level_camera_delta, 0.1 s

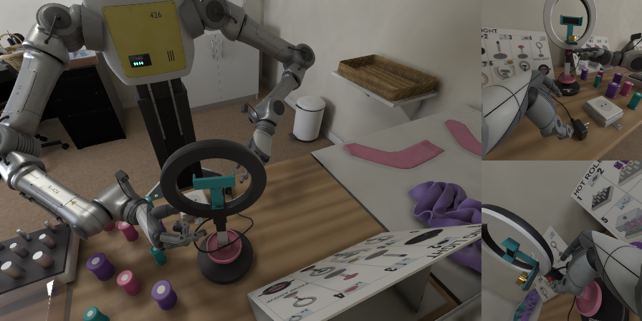R -106 445 306, 99 0 17, 17 0 -99, 30, tips 13 19 134, 16 83 135, 7 47 80, -11 43 71. L -19 529 546, -59 76 -29, -21 20 96, 46, tips 12 -8 134, 16 -94 136, 7 -47 80, -11 -43 71. Base. Camera 1405, -2 66 75, 100 3 0

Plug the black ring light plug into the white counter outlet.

R500500500500500500501t499500500i500500500m500500500r500500499 L502513510509492512499t499500500i500500500m500500499r500500500 B500500500
